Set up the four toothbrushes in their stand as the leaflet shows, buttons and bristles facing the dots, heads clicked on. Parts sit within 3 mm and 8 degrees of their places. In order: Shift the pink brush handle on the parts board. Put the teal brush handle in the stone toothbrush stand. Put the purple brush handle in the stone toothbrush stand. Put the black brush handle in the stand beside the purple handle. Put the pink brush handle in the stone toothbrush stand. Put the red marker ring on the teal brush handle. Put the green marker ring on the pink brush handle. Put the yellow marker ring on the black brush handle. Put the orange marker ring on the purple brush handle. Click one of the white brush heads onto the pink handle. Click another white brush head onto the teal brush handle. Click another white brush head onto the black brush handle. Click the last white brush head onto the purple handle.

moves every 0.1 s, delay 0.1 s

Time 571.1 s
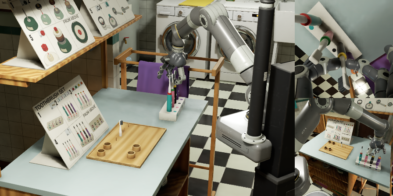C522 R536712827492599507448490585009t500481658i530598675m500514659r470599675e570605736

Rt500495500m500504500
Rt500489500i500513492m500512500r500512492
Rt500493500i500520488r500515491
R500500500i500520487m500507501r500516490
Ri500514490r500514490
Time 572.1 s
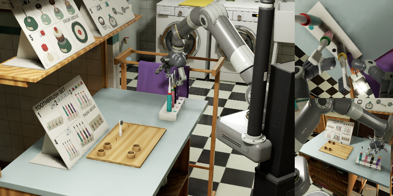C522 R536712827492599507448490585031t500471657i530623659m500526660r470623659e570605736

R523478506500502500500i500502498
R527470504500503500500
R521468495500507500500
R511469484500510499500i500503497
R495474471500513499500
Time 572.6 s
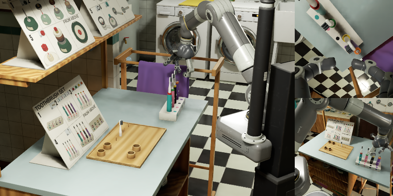C522 R548699827492599508456489589031t500472658i530622659m500526660r470625657e577597729

R482479463501514499500
R475486459501514498500
R471492458500514498500e491491467
R468497459500514498500
R466500460500514498500
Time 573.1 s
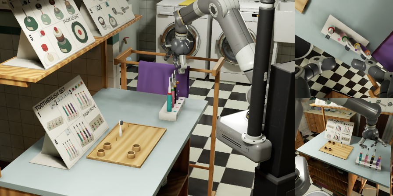C522 R536690807496599512481488597031t500472658i530622659m500526660r470625657e575589711

R465504463500515499500
R464508464500515499500
R464512466500515498500
R463514467500516499500
R463517469500517499500
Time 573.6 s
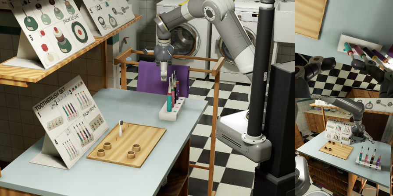C522 R517694786502599512510487599031t500472658i530622659m500526660r470625657e565592700

R464518470500517499500e471517485
R463520471500516499500e470520485
R463522472500516499500
R464524474499517499500
R464525475499517499500
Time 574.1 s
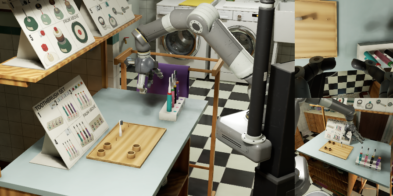C522 R496705770509599511541487590031t500472658i530622659m500526660r470625657e549603693

R463526476500516499500
R463526476500516500500
R464527477500517500500
R466527479499517500500
R469525482499514500500
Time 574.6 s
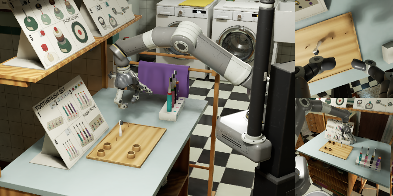C522 R476720757514599506568486572031t500472658i530622659m500526660r470625657e534622690

R474520485500512500500
R483514490500508500500
R490509494499505501500
R495504498
hold
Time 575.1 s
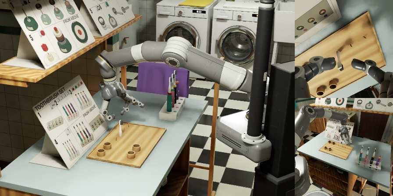C522 R465728751516599503580486559031t500472658i530622659m500526660r470625657e529632691

hold
hold
hold
R503509498t500503500i500503498m500497500
R505519494i500502498m500496499r500499501
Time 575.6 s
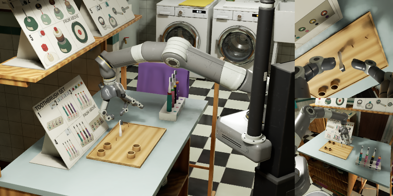C522 R465729751515599502580486559031t500472658i530622659m500526660r470625657e529632691

R508529490i500502498m500498500r500500499
R509534489t500502499i500499500m500496498r500498501
R508530490t500501500i500501499m500500501r500501499
R506520494i500499501m500496499r500500501e497507491
R503510497i500502499m500502501r500501499e498505493
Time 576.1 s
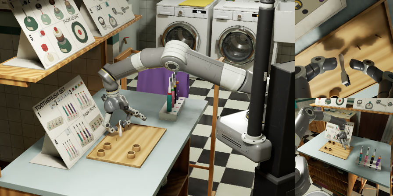C522 R469744746515599502580486559024t500475657i530624657m500522660r470624657e527635686

Re499501498
hold
hold
Rt500504500m500496500
Rt500505500m500495500
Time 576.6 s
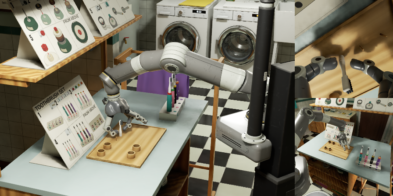C522 R469746745515599502580486559024t500475658i530625657m500523660r470624657e527635686

Rm500495500
Rt500504500m500495500
Rm500495500
Rt500503500m500495500
Rt500498500m500495500
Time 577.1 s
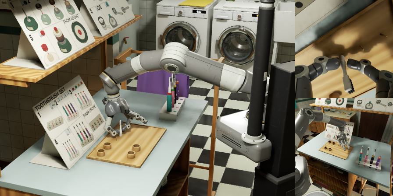C522 R469746745515599502580486559011t500480658i530625657m500515660r470624657e527635686

Rm500495500
Rt500501499m500498499r500500501
Rt500506497i500496503m500495496r500497503
Rt500506498i500492507m500497497r500493506
R500496500t500506498m500495497r500493506
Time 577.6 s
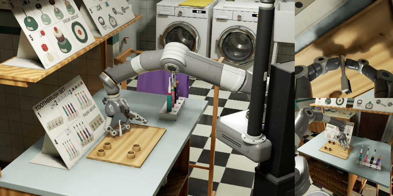C522 R469746745515599502580486559008t500481657i530621660m500512659r470622659e527635686

R501492500i500492506r500492506
R501488500i500492506m500494497r500492506
R501485501i500492506r500492506
R503485506t500505498i500492505m500493497r500492505
R507485512i500493504r500492505
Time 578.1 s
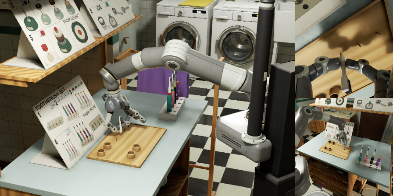C522 R470739746515599503580486559007t500482657i530610669m500512659r470610668e529632686

R513480523t500505498i500496502m500492497r500492505
R518475532500499500500t500506497i500494503r500492505
R521474538i500493504m500492496r500492504
R520476540500499499500t500507497m500491495r500495502
R520478542500499499500i500495502r500497501
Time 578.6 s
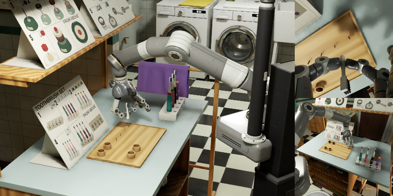C522 R479727764515599503579486560007t500482658i530600674m500512660r470598675e533625695

R519481544500499500500m500490495r500497501
R519482545500499500500
R519483545500499500500t500507496i500498501m500489494
R518485546500499500500
R517486547500499500500t500508496m500488494
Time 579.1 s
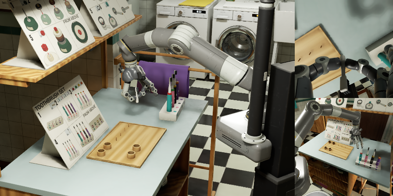C522 R490717788515599503578486562006t500482658i530596676m500512660r470595676e537624710

R518487547m500487493
R518487547500499500500t500509495m500486493
R519488546
R521488545501499500500
R525489544501498500500
